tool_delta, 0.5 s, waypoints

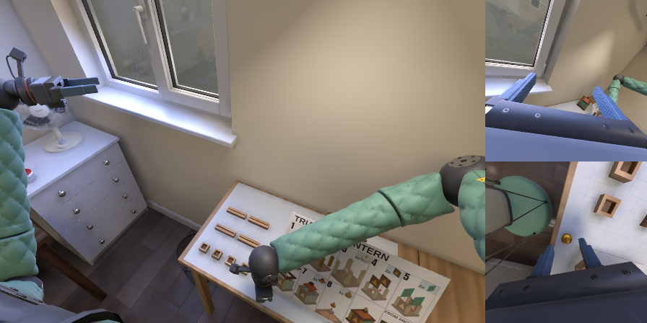R 60 813 262, 0 100 0, -5 0 100, 48. L -411 259 599, 89 7 45, 46 -19 -87, 110. Base. Camera 867, 0 67 74, 100 0 0

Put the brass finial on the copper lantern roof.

R500501539500500500500 L500499499 B500500500
